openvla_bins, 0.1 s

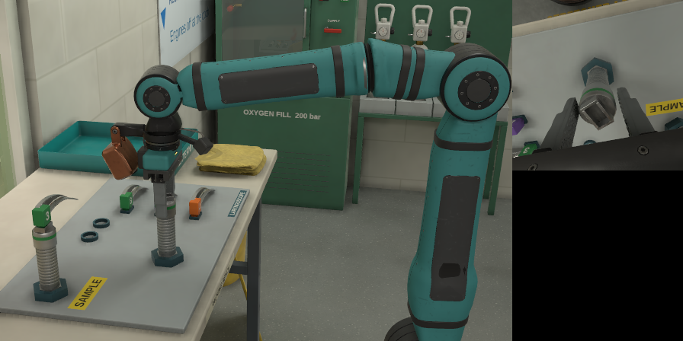R -174 66 1350, -1 93 38, -14 37 -92, 48. Camera 701, 1 -93 -38

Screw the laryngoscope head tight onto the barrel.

128 128 128 129 91 113 111
